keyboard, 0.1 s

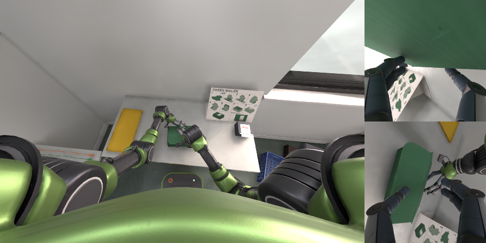R -6 776 302, -37 75 55, -38 -66 65, 64, tips 0 -41 145, 12 40 147, -12 40 147. L -11 905 439, 75 63 -23, -50 75 43, 81, tips 0 50 145, 12 -48 147, -12 -48 147. Base. Head 0 62. Camera 1007, 0 88 47, 100 0 0

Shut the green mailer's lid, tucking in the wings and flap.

R> a4 f1 e1 L> x1 index 0 1 0
